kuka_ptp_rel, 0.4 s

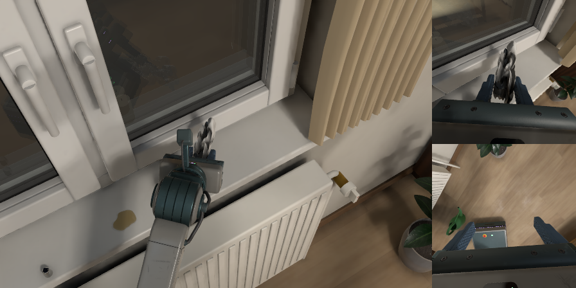R joints 48 0 68 0 -116 0, 725 -239 29, 0 0 -100, 0 -100 0, 110. L joints 23 49 91 -135 60 6, 700 577 133, 81 7 -59, 8 -100 0, 35. Torso joints 841. Camera 229 412 916, 53 15 -83, 25 -97 -2

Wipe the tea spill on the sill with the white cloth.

R: PTP_REL {A1 0.03, A2 0.03, A3 -0.12, A4 0.04, A5 0.06, A6 -0.01}
L: PTP_REL {A1 -14.54, A2 15.79, A3 5.80, A4 -4.31, A5 -6.08, A6 26.64}
L: GRIP(27.0)
